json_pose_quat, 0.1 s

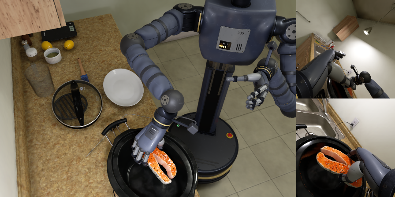R 702 -225 245, 2 -1 -100, 86 -51 2, 49, tips 17 12 124, 21 75 125, 4 77 125, -12 81 122, -29 76 109. L 491 19 430, 53 -84 8, -82 -54 -19, 96, tips 15 12 123, 21 -106 124, 4 -106 125, -13 -107 122, -28 -104 102. Camera 1141 -123 1082, -63 -16 -76, -24 97 -1
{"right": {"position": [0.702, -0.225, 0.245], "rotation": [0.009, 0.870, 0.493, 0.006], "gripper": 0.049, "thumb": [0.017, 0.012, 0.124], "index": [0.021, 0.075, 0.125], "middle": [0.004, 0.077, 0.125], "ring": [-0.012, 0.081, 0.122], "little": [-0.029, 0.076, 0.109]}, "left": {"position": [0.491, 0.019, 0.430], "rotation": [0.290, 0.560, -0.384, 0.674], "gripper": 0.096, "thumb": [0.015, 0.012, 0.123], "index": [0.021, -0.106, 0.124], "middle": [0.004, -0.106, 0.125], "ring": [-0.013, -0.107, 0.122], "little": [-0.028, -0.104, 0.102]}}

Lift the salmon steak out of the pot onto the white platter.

{"right": {"position": [0.697, -0.227, 0.269], "rotation": [0.008, 0.870, 0.493, 0.005], "gripper": 0.034, "thumb": [0.016, 0.031, 0.122], "index": [0.021, 0.066, 0.124], "middle": [0.004, 0.072, 0.124], "ring": [-0.012, 0.079, 0.121], "little": [-0.028, 0.073, 0.109]}}
